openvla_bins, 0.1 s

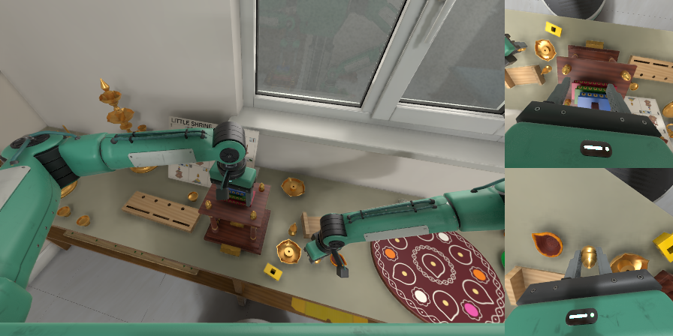R 224 314 722, -1 69 73, -93 27 -26, 28. L -49 86 603, 0 68 74, -95 -24 22, 71. Base. Head 0 47. Camera 774, 0 -68 -73

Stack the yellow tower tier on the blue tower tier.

129 117 118 128 128 128 0 132 146 126 128 131 132 166 128 128 128 128 128
